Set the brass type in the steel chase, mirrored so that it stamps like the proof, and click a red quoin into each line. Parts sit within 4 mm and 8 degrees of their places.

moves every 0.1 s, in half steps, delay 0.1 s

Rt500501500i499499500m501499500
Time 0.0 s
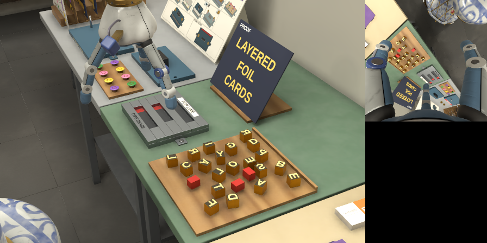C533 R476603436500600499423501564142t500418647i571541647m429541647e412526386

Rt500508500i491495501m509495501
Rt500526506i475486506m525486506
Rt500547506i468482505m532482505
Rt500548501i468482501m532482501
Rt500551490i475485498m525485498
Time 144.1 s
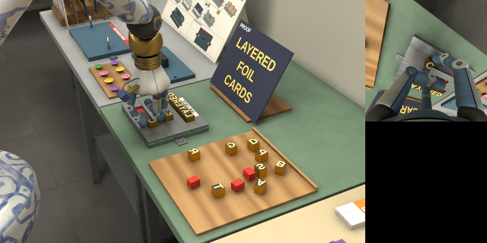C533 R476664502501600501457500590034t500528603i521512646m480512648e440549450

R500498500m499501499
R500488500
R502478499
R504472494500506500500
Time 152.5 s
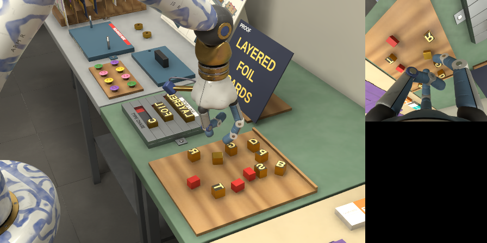C533 R510655470500600500562500579036t500529603i521512647m479512647e452547434

hold
hold
hold
hold
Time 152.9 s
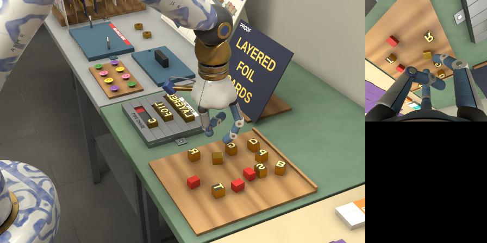C533 R510655470500600500562500579036t500529603i521512647m479512647e452547434

hold
R500500500501494502500
R502500499501488502500
R504500498500478504500
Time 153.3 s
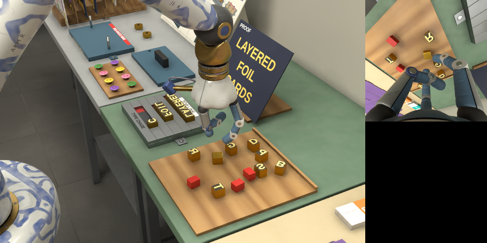C533 R510655470500600500560500580036t500529603i521512647m479512647e452547434

R504502498501468508500
R506504498502458510500
R507504497503448512500
R507504497504438516500
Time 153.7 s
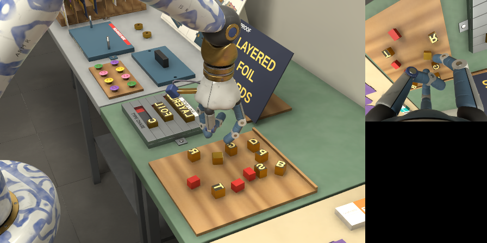C533 R511655470493600500535502593036t500528603i521512647m479512647e457550431

R510504498507432517500
R512506497511426517500
R511508500515422520500
R511508500519418520500
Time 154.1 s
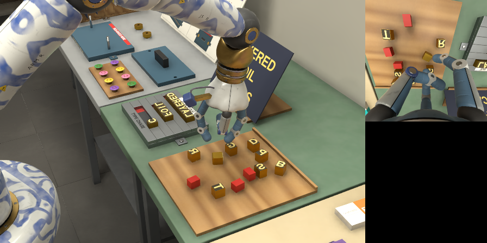C533 R512656469482598500491499600036t500529603i521512647m479512647e464556429

R512510502522418521500
R510510503524420521500
R509510505527422519500
R506508504529426518500
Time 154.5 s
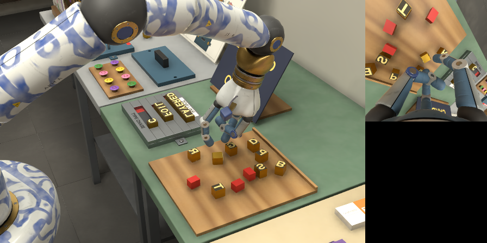C533 R514658469467594499437479575036t500528603i521512647m479512647e473568426

R506508504528434517500
R504508505526442515500
R504508505525448514500
R502506504522456512500
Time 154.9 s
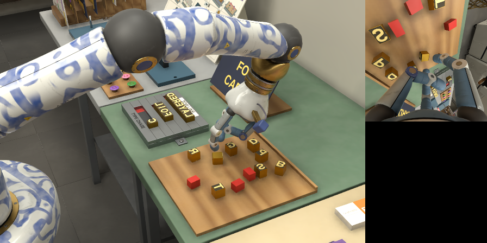C533 R515660470456590499414458530036t500529603i521512647m479512647e478580427

R501504502517466510500
R501502502511478506500
R501502502508488503500
R500500500505494502500
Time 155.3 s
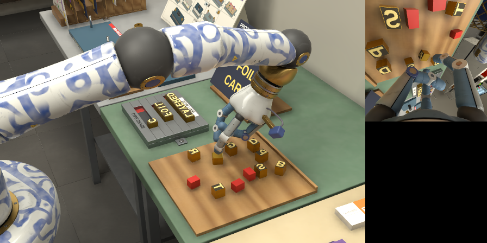C533 R515661471449586498414449501036t500529603i521512647m479512647e480587429

hold
hold
hold
R501506502
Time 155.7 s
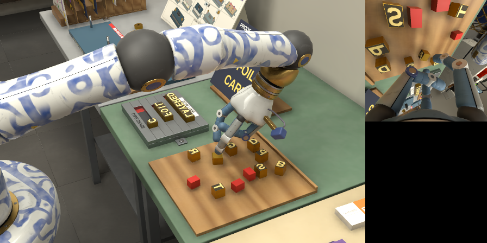C533 R515661471449586499414449497036t500529603i521512647m479512647e481588429

R501512502
R500518500
R500522500
R500526500
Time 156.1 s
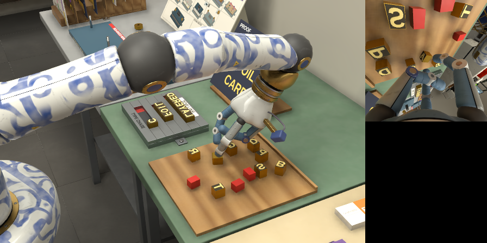C533 R515663471449586499414449497036t500529603i521512647m479512647e481589429

R500526500
R500520500
R500512500
R500506500
